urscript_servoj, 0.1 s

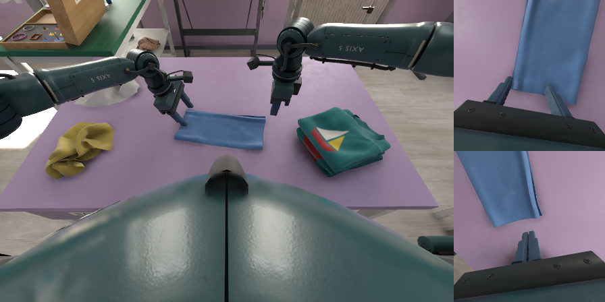R joints 91 31 -103 87 -89 78 -23, 509 -145 902, 0 0 -100, 98 -20 0, 1. L joints 75 35 -91 77 -87 61 -64, 552 138 843, 9 -34 -94, -97 18 -15, 67. Torso joints 396. Base. Head 0 57. Camera 98 0 1311, 54 0 -84, 0 -100 0
servoj([1.5881, 0.5495, -1.7913, 1.5192, -1.5486, 1.3595, -0.4039]) # right
rq_move(252) # right
servoj([1.3073, 0.6178, -1.5821, 1.3391, -1.5220, 1.0714, -1.1173]) # left
rq_move(101) # left
set_torso([0.396])
set_base([0.000, 0.000, 0.0000])
set_head([-0.0009, 0.9995])

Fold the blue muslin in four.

servoj([1.5904, 0.5298, -1.7880, 1.4895, -1.5382, 1.3765, -0.3019]) # right
rq_move(160) # right
servoj([1.3246, 0.6090, -1.5892, 1.3441, -1.5325, 1.1006, -1.2043]) # left
rq_move(111) # left
set_base([0.000, 0.000, 0.0001])
